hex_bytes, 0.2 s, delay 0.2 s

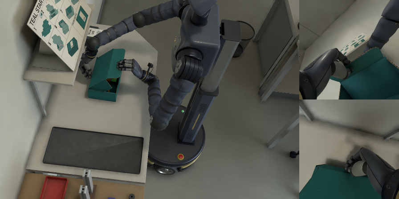R -213 1460 1091, 32 84 -43, -86 45 25, 0, tips 14 41 124, 21 51 126, 4 49 125, -12 51 121, -27 53 109. L -35 1316 1085, -99 5 10, 5 100 -1, 0, tips 15 -37 123, 19 -49 124, 5 -50 123, -13 -50 122, -29 -52 109. Base. Camera 1531, 8 83 55, 99 -10 0

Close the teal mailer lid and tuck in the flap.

800800800800800800FF2800800800800800800800800800800800800800800800800800800800800800FEC8008008008027FA80E8008008007FB7F3805800800800800800800
